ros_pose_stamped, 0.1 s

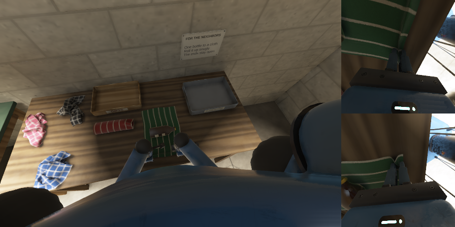R 276 -101 13, 0 0 -100, -100 0 0, 11. L 279 80 13, 0 0 -100, -100 1 0, 12. Base. Camera 93 -13 865, 47 -9 -88, -19 -98 0
right_pose: {position: {x: 0.2760, y: -0.1011, z: 0.0132}, orientation: {x: 0.706, y: -0.708, z: -0.002, w: 0.000}}
right_gripper: {position: 0.0112}
left_pose: {position: {x: 0.2793, y: 0.0801, z: 0.0132}, orientation: {x: 0.704, y: -0.710, z: 0.000, w: 0.001}}
left_gripper: {position: 0.0115}
base: {forward: 0.0000, left: 0.0000, turn_left: 0.000}

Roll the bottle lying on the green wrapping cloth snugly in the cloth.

right_pose: {position: {x: 0.2801, y: -0.1009, z: 0.0110}, orientation: {x: 0.705, y: -0.709, z: -0.001, w: 0.000}}
right_gripper: {position: 0.0082}
left_pose: {position: {x: 0.2834, y: 0.0803, z: 0.0110}, orientation: {x: 0.705, y: -0.710, z: -0.001, w: 0.000}}
left_gripper: {position: 0.0086}
